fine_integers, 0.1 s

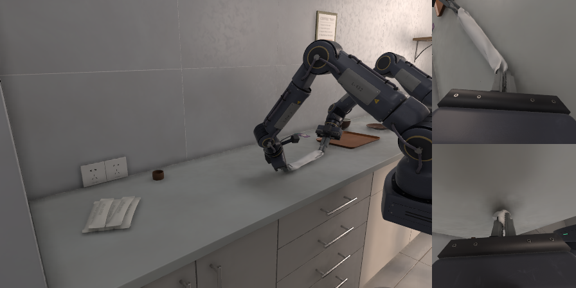R 534 -218 24, -4 68 -73, -100 -8 -2, 4. L 524 114 24, 4 -68 -73, -61 57 -56, 5. Base. Camera -66 1044 430, 70 -66 -27, -69 -72 -3
53443,-21784,2419,-18680,17079,7124,402,52407,11370,2417,9008,-26031,10359,492,0,0,0

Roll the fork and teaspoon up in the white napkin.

53402,-22158,2302,-18786,17137,7010,0,52309,11816,2268,9048,-26131,10197,1992,2,-24,0
